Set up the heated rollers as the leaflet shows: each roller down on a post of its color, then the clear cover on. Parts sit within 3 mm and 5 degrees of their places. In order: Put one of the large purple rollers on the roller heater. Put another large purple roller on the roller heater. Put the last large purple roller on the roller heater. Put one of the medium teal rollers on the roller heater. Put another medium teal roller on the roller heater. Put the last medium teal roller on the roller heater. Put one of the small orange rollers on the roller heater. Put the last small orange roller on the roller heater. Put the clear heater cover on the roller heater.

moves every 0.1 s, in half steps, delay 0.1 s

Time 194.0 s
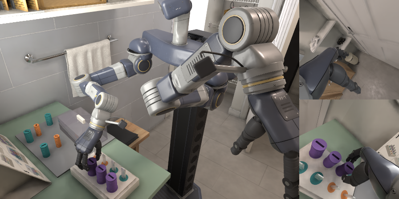C531 R448660396498600499445498417042t515518625i524575626m506575626r490543558l478542553e422623485 L548572314501600500457500590096t515512623i521394624m504394625r487393622l472396602e509576381

Rr500497504l501498504
Rr500498503l500499504
Rr500499503l500498503
Rl500500502
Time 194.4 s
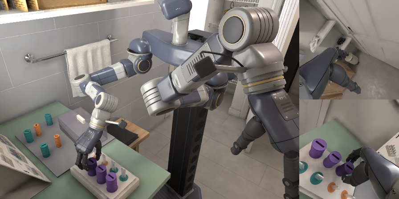C531 R448660396498600499445498417042t515518625i524575626m506575626r490539564l479539558e422623485 L548572314501600500457500590096t515512623i521394624m504394625r487393622l472396602e509576381

Rr500501502
R500494502
R500472502
R497450507500502500500
R479446527500506500500e488474513
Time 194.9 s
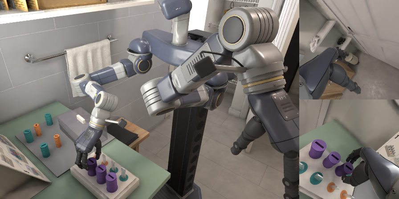C531 R448657396498600499445498417042t515518625i524575626m506575626r490540566l479539559e422622485 L548572314501600500457500590096t515512623i521394624m504394625r487393622l472396602e509576381

R459454548500512500500t500502500i500499500m500499500e479474537
R441470566500520500500
R431486578500526500500
R428496581502528498500i500499500e484506577
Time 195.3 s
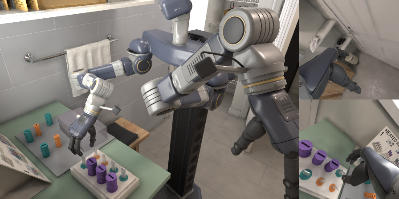C531 R440648405498600499437498422041t515519625i524575626m506575626r490540566l479539559e418618492 L549572313501600500457500590096t515512623i521394624m504394625r487393622l472396602e509576381

R427498579502528500500
R429500579500526500500
R431500578500526500500e499510578
R429498579502526500500e502504573
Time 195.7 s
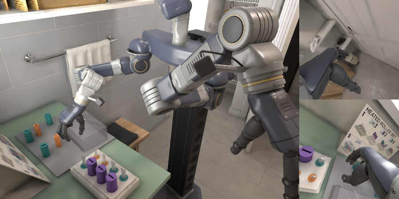C531 R424647423499600500422499437039t515520625i524574626m506574626r490540566l479539559e416620510 L548572314501600500457500590096t515512623i521394624m504394625r487393622l472396602e509576381

R429498579502528500500e506504572
R430500581500528500500e511504571
R430500581500526500500
R429500579500526500500
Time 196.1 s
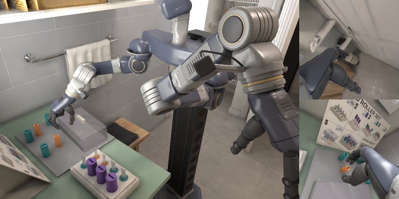C531 R408647441499600500411499455039t515520625i524574626m506574626r490540566l479539559e418621526 L548572314501600500457500590096t515512623i521394624m504394625r487393622l472396602e509576381

R429498577500528500500
R431498578502528500500e517500548
R431500578502526500500e517494548
R429500579500526500500e517496541
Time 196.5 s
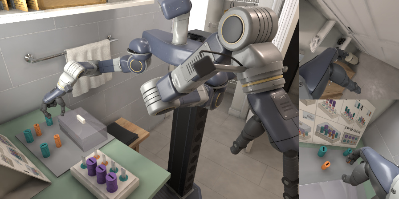C531 R392647458500600500403500474039t515520625i524574626m506574626r490540566l479539559e422623539 L548572314501600500457500590096t515512623i521394624m504394625r487393622l472396602e509576381

R429502579500528502500e518502535
R433516576500528502500e519508531
R438532571500526500500e518514525
R453548555500522500500e515520513
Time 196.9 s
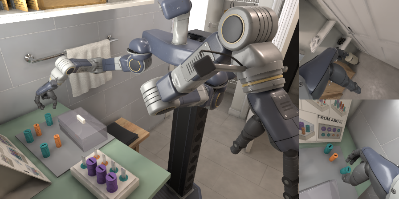C531 R376649475500600500400500495039t515520625i524574626m506574626r490540566l479539559e427623548 L548572314501600500457500590096t515512623i521394624m504394625r487393622l472396602e509576381

R469558535500516500500e516528507
R485548518500508502500e513526503
R497530507e506516501
R502512502
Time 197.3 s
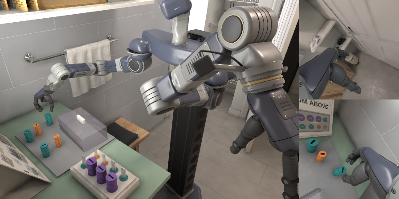C531 R368660484501600500400501507039t515520625i524574626m506574626r490540566l479539559e430628551 L548572314501600500457500590096t515512623i521394624m504394625r487393622l472396602e509576381

hold
hold
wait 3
R504498499
hold
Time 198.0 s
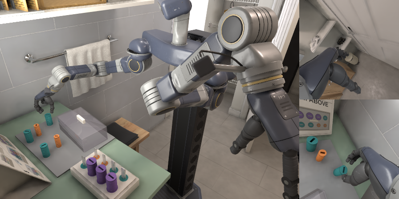C531 R368662484500600500400500507039t515520625i524574626m506574626r490540566l479539559e431629551 L548572314501600500457500590096t515512623i521394624m504394625r487393622l472396602e509576381

R502498500
hold
hold
R502512502
R502524502500502500500
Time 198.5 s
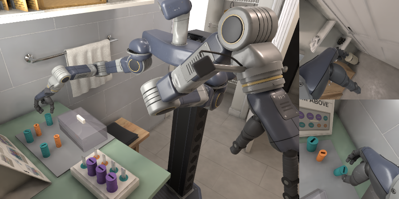C531 R368662484500600500400500507039t515520625i524574626m506574626r490540566l479539559e430629551 L548572314501600500457500590096t515512623i521394624m504394625r487393622l472396602e509576381

R502528502
R502528500t500505500i500495500m500495500
R502520500i500494500m500494500
R502512502t500505500i500494500m500494500
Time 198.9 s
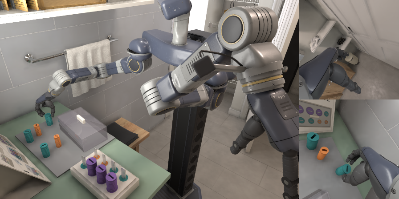C531 R368668484500600500400500508038t515520625i524573626m506573626r490540566l479539559e432633550 L548572314501600500457500590096t515512623i521394624m504394625r487393622l472396602e509576381

R502506502t500505500i500495500m500495500
Rt500506499i500497499m500497499
Rt502521494i499490497m500491496r500500498l500500498
Rt503534486i498484494m499485493r500500497
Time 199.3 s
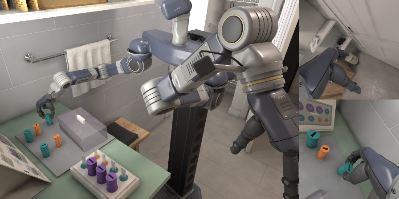C531 R368670484500600500400500508026t515525625i524567626m506567626r490540566l479539559e432634550 L548572314501600500457500590096t515512623i521394624m504394625r487393622l472396602e509576381

Rt503530488i498485495m499487494l501500497
Rt503527490i497484495m500486495r500500497
Rt503525491i497485495m500487495r500500497l501501498
Rt502522493i498487497m500489496l500500498
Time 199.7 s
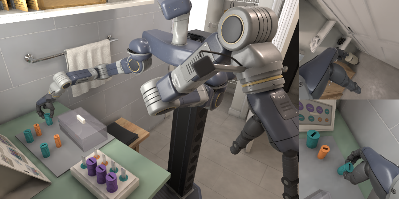C531 R368670484500600500400500508022t515529624i524566625m506566625r491540563l479539557e432634550 L548572314501600500457500590096t515512623i521394624m504394625r487393622l472396602e509576381

R502494500t502516496i499491498m500492498r500500497l500500498
R502470500t501513497i499492498m500494498l500500498e489480498
R502444500500496500500t501509498i499494499m500495499r499500497l500501498e486468503
R502424502498484500500t501507498i499495499m500497499r499501498l500501498e490464508
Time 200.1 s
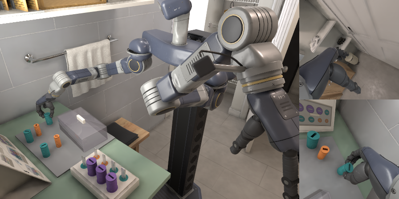C531 R368667484500600500400500508024t515527624i524566625m506566625r491540559l479540554e432632550 L548572314501600500457500590096t515512623i521394624m504394625r487393622l472396602e509576381

R504416501498472500500t501506499i499496499m501498499e493462514
R507416496500466500500t501505499i499497499r500502500e493460514
R512422491500464500500t501507499i499496499m500497499e492460508
R528434479500464500500t501510498i499495499m500496499
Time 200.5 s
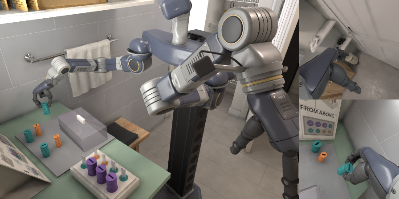C531 R369650483500600500401500489025t515526625i524566626m506566625r490541557l478541552e430624553 L548572314501600500457500590096t515512623i521394624m504394625r487393622l472396602e509576381

R544448466500464500500t501512497i499493498m500495498r500501499
R554464456498464500500l500501499
R559478452498464500500t501510497i499494498r500501498
R563488451500464498500m500496499e494500493
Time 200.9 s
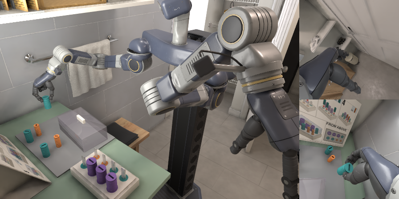C531 R377638476499600500407499462024t515527624i524566625m507566625r490543557l478541552e429619554 L548572314501600500457500590096t515512623i521394624m504394625r487393622l472396602e509576381

R563494451500464498500t501512497i499494499m500495499e491498488
R563498449500464500500t502518496i498491498m499493498e491504486
R563498449498464500500t502522494i498489497m499491497e489506480
R563498449498466500500t502520494e489506478
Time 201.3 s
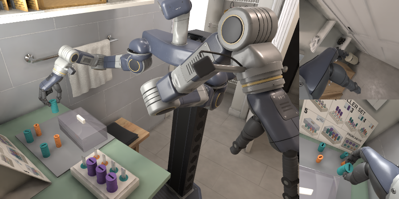C531 R391637465500600500422500438024t515527624i524566626m506566625r490543556l478542551e427619551 L548572314501600500457500590096t515512623i521394624m504394625r487393622l472396602e509576381

R563500449500464498500t502515495i499491497m500493497e486504474
R563500449500464498500t501511497i499493498m500495498e485504468
R563500449498464500500t501509498i499494499m500496499e485502468
R563498449498464500500t501512497i499493498
